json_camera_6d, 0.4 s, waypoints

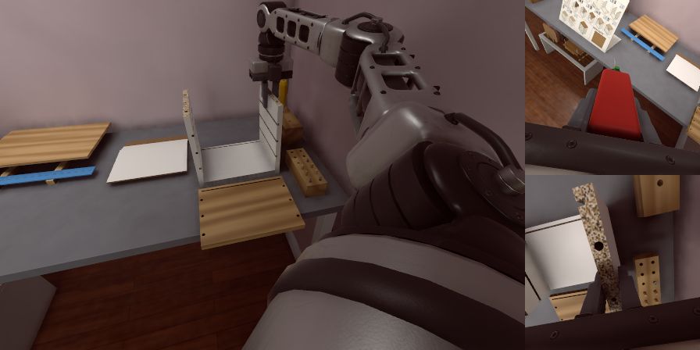R 21 -215 668, -1 75 66, 96 -17 21, 17. L -409 88 -45, -54 12 83, 72 -45 53, 42. Base. Head -55 40. Camera 1219, 0 -77 -64
{"right": {"position": [0.021, -0.215, 0.668], "rotation": [-0.267, -0.642, 0.719, 0.964, -0.170, 0.207], "gripper": 0.017}, "left": {"position": [-0.409, 0.088, -0.045], "rotation": [-0.434, -0.887, -0.159, 0.719, -0.448, 0.532], "gripper": 0.042}, "base": [0.000, 0.000, 0.000], "head": [-0.964, 0.695]}

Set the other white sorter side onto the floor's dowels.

{"right": {"position": [0.022, -0.212, 0.670], "rotation": [-0.260, -0.643, 0.720, 0.966, -0.165, 0.202], "gripper": 0.045}, "left": {"position": [-0.409, 0.088, -0.045], "rotation": [-0.431, -0.888, -0.157, 0.718, -0.444, 0.536], "gripper": 0.032}, "base": [0.000, 0.000, 0.000], "head": [-0.962, 0.695]}
